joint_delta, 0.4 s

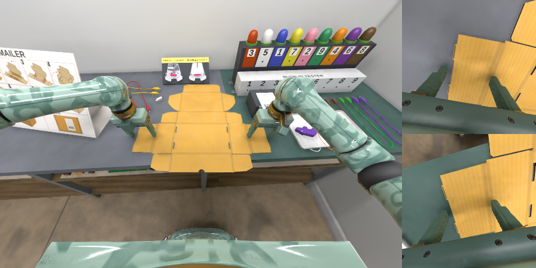R joints 53 41 -41 104 111 -133 92, 495 -238 21, -1 10 -100, -2 100 10, 80. L joints 96 50 -100 103 111 -87 78, 500 234 20, 0 -9 -100, -1 -100 9, 80. Torso joints 247. Base. Head 0 54. Camera 178 0 470, 58 0 -81, 0 -100 0

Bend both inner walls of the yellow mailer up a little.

R477485519489474499484500 L484495499490483514492500 T498 B500500500
